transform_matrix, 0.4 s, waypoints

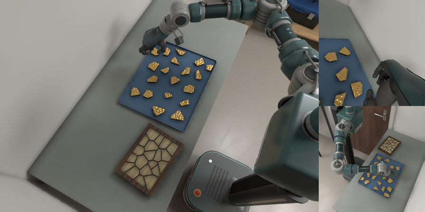R 601 -235 957, 0 -1 -100, 81 58 0, 19, tips 17 24 106, 17 70 107, 7 44 74, -9 40 66, -21 39 60. Base. Camera 299 309 1759, 19 -38 -91, -89 -45 0
matrix: -0.581 0.814 0.000 0.601 0.814 0.581 -0.005 -0.235 -0.004 -0.003 -1.000 0.957; gripper: 0.019; thumb: 0.017 0.024 0.106; index: 0.017 0.070 0.107; middle: 0.007 0.044 0.074; ring: -0.009 0.040 0.066; little: -0.021 0.039 0.060
base: 0.000 0.000 0.000

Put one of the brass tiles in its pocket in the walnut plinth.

matrix: -0.858 0.514 0.000 0.602 0.514 0.858 -0.004 -0.234 -0.002 -0.004 -1.000 0.924; gripper: 0.018; thumb: 0.017 0.023 0.106; index: 0.017 0.071 0.108
